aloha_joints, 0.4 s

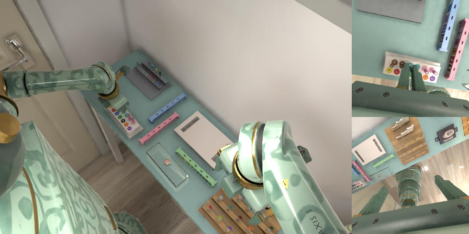R joints 113 31 -103 111 -105 98 -133, 397 -107 368, 0 0 -100, 0 -100 0, 110. L joints -16 45 -4 116 62 -93 60, 312 383 64, 20 3 -98, 18 -98 1, 7. Torso joints 439. Base. Camera 211 -181 932, 25 43 -87, 88 -48 1
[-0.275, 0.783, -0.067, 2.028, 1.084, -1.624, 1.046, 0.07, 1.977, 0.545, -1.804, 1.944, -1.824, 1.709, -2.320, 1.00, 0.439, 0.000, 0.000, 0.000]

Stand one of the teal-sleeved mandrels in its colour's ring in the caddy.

[-0.275, 0.777, -0.072, 2.016, 1.071, -1.609, 1.034, 0.04, 1.977, 0.544, -1.804, 1.943, -1.824, 1.709, -2.320, 1.00, 0.439, 0.000, 0.000, 0.000]
